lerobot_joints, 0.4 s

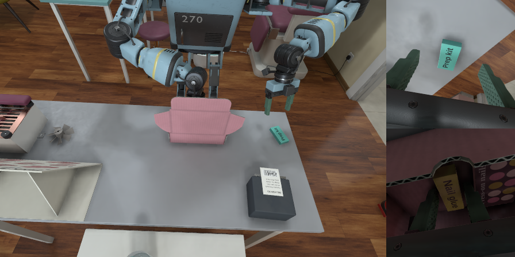R joints 103 14 -96 85 59 -74 76, 571 -23 40, 34 1 -94, -1 100 0, 36. L joints 132 55 -122 116 69 -66 85, 513 305 113, 33 10 -94, -33 94 -1, 84. Torso joints 417. Base. Camera 1061 -42 693, -60 2 -80, -3 100 4
{"right_j1.pos": 102.9, "right_j2.pos": 14.1, "right_j3.pos": -95.8, "right_j4.pos": 85.1, "right_j5.pos": 58.8, "right_j6.pos": -74.4, "right_j7.pos": 76.2, "right_grip.pos": 33, "left_j1.pos": 132.5, "left_j2.pos": 55.3, "left_j3.pos": -122.3, "left_j4.pos": 116.0, "left_j5.pos": 69.4, "left_j6.pos": -65.8, "left_j7.pos": 85.5, "left_grip.pos": 77, "t1.pos": 416.8, "forward.pos": 0.0, "left.pos": 0.0, "turn_left.pos": 0.0}

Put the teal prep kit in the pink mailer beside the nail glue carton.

{"right_j1.pos": 106.2, "right_j2.pos": 16.1, "right_j3.pos": -92.9, "right_j4.pos": 90.5, "right_j5.pos": 61.4, "right_j6.pos": -79.3, "right_j7.pos": 77.0, "right_grip.pos": 30, "left_j1.pos": 132.5, "left_j2.pos": 55.2, "left_j3.pos": -122.3, "left_j4.pos": 116.0, "left_j5.pos": 69.3, "left_j6.pos": -65.8, "left_j7.pos": 85.5, "left_grip.pos": 77, "t1.pos": 416.8, "forward.pos": 0.0, "left.pos": 0.1, "turn_left.pos": 0.0}
